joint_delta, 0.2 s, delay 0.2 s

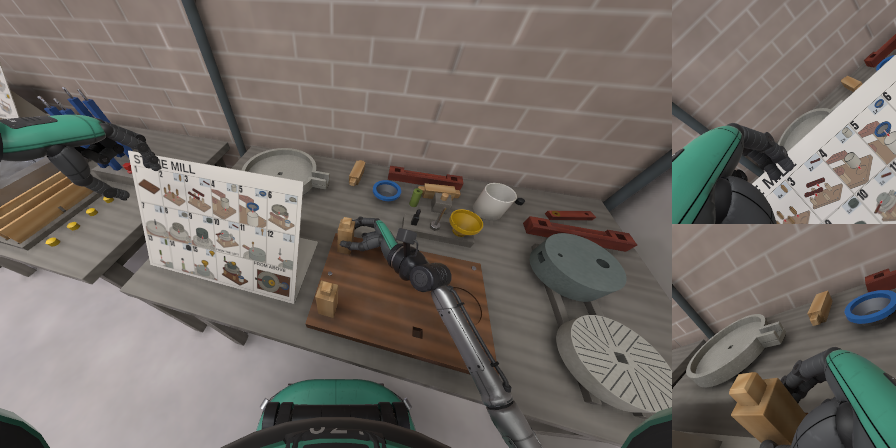R joints -3 13 -14 113 39 -33 44, 488 -31 90, 24 88 -42, 96 -27 -1, 36, tips 15 21 124, 23 71 126, 7 71 125, -10 43 56, -22 41 51. L joints -12 65 42 128 84 -67 -2, 445 336 311, 23 -11 -97, -88 41 -26, 50, tips 15 -14 124, 24 -79 126, 6 -79 126, -10 -40 66, -21 -39 59. Torso joints 225. Base. Head 0 42. Camera 146 0 550, 64 0 -77, 0 -100 0

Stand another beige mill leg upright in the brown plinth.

R508562557556521425524516t500493500i501508500m499508500r500498506l501498507 L500501499499500501500501t500500500m500500500r500500500l500500500 B500500500 E501500
